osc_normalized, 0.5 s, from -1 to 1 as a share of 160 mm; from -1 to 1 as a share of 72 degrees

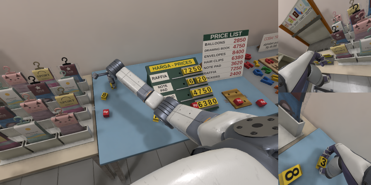R 716 -203 22, 0 0 -100, 99 -13 0, 32, tips 15 23 124, 24 70 125, 6 70 125, -10 40 66, -21 40 59. L 470 390 207, 0 1 -100, -97 -25 0, 37, tips 15 -20 124, 24 -73 125, 6 -73 125, -10 -41 66, -21 -39 59. Base. Head -31 49. Camera 117 -39 637, 56 -33 -76, -51 -86 0

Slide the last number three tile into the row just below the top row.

[-0.007, -0.010, 0.087, 0.000, 0.000, 0.000, 0.71, 0.016, 0.141, -0.055, -0.009, -0.080, -0.023, -0.006, -0.075, -0.029, 0.000, 0.000, -0.026, 0.008, 0.006, -0.028, 0.000, 0.000, 0.000, 0.000, 0.000, 0.000, 0.22, 0.000, 0.000, 0.000, 0.000, 0.000, 0.000, 0.000, 0.000, 0.000, 0.000, 0.000, 0.000, 0.000, 0.000, 0.000, 0.000, 0.000, 0.000, 0.000, 0.000]
